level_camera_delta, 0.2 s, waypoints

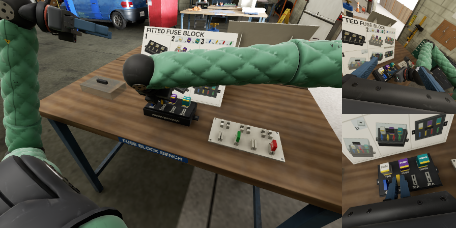R -29 327 491, 22 77 59, 93 0 -36, 8. L -189 102 495, 94 28 19, 27 -28 -92, 110. Camera 407, 0 63 77, 100 0 0

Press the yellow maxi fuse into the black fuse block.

R501501500499500500492 L500500500500500500500
